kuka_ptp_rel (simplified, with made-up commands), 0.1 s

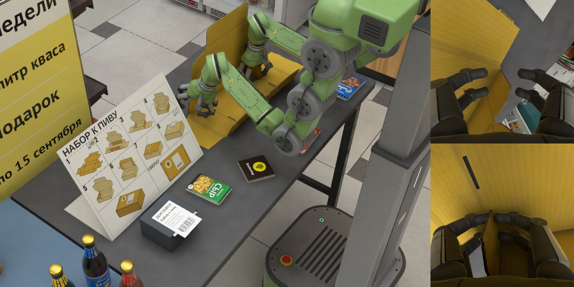R joints -13 5 23 78 133 126 71, 524 -111 -2, 11 -3 -99, 23 97 -1, 0, tips 18 -21 126, 18 -5 126, -18 -2 129, -18 -17 128. L joints -1 10 -9 116 35 -111 -115, 548 194 46, 45 0 -89, 78 48 40, 46, tips 19 31 130, 18 -30 130, -18 -31 130, -18 31 130. Torso joints 708. Base. Camera -436 1265 1298, 45 -55 -70, -77 -64 0

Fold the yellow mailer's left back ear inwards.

L: PTP_REL {A1 -0.59, A2 -0.56, A3 -0.23, A4 -0.04, A5 -0.65, A6 0.78, A7 -0.11}
L: GRIP(45.8)
